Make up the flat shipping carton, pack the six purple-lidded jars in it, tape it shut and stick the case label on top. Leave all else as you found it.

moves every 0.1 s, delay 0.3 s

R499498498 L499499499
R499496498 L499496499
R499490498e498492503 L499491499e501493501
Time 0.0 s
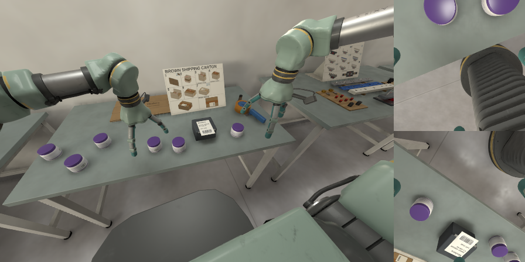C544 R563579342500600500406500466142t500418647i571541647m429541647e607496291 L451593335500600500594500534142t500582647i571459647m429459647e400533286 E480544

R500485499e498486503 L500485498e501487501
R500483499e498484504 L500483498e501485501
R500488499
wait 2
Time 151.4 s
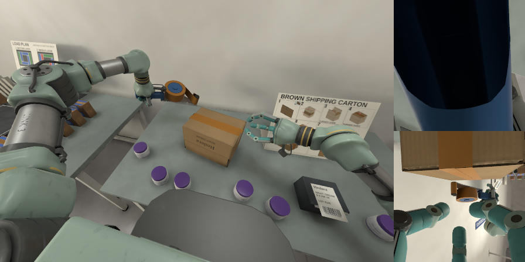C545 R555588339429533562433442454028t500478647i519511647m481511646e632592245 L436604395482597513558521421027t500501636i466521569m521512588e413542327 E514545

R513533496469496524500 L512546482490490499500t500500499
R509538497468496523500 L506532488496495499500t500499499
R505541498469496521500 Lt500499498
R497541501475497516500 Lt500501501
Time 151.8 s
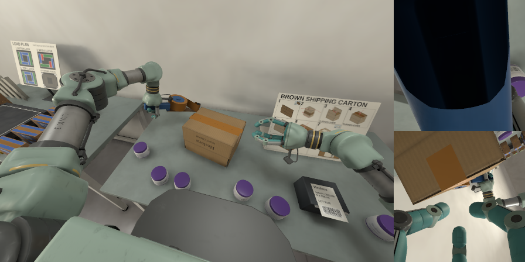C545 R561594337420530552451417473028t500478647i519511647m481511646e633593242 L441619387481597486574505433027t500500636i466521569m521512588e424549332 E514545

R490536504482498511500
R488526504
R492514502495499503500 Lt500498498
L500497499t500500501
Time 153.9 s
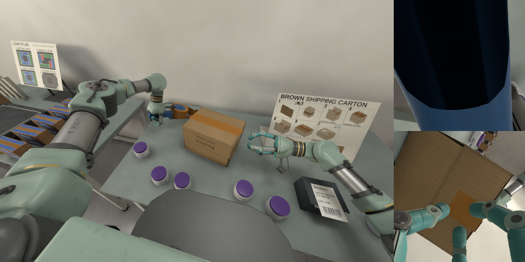C545 R560613338410524536478403509028t500478647i519511647m481511646e626601247 L443630385481596480577502436027t500500636i466521569m520512588e427555333 E514545

L500508498
L500504499
hold
hold
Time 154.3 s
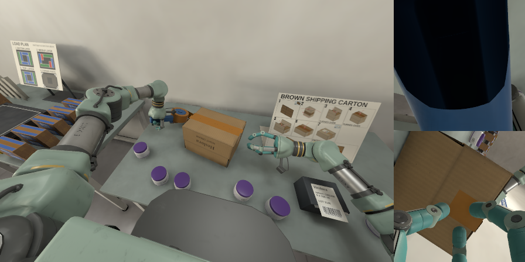C545 R560613338410524536478403509028t500478647i519511647m481511646e626601247 L443637384481596480577502436028t500499634i466521569m520512588e429560333 E514545

hold
hold
Lt500501501i534479448m481492441
Lt500511507i518489462m491498456
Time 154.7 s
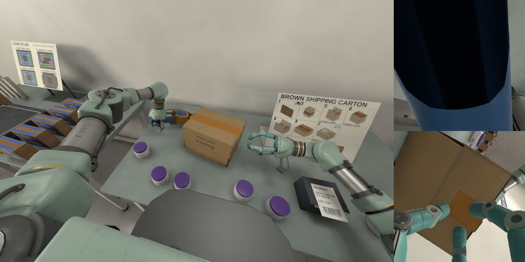C545 R560613338410524536478403509028t500478647i519511647m481511646e626601247 L443639385481596480577502436027t500500636i466521569m520512588e429561333 E514545

Lt500536515i508497498m504507493
Lt500556514i522490546m487500543
Lt500557505i566464575m442471568
Lt500546496i607441563m408453549
Lt500527494i592445529m421459514
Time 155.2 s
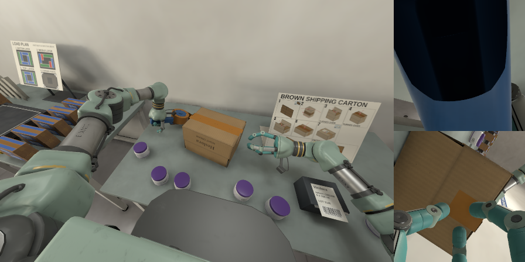C545 R560613338410524536478403509028t500478647i519511647m481511646e626601247 L443639385481596481577502436036t500514644i467520570m523509590e429561333 E514545

Li556464497m456477492
Li520484494m480488492
Li505494499m488492494
Li500499502
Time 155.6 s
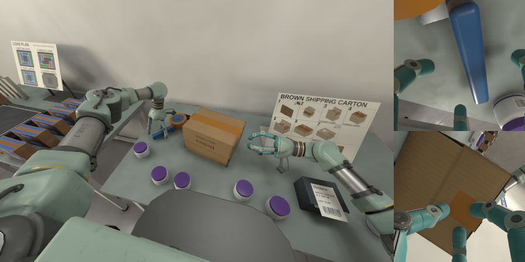C545 R560613338410524536478403509028t500478647i519511647m481511646e626602247 L443639385482597481577502436117t500578648i555473648m447472656e428561333 E514545

Li498501502m495496497
Li498501502
L500492498i498501502
L500476498
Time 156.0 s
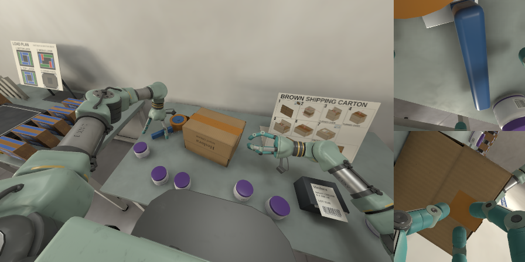C545 R560613338410524536478403509028t500478647i519511647m481511646e626601247 L443639385482597482577502436142t500582646i575458643m432463650e428561333 E514545

L500458498t500492500i490506501m502500497
L500443499t500487500i487507501m507503497
R498499500 L501443498499502498500t500488500i488506500
R494502503 L506457498498508493500t500491500i488506501m503501497
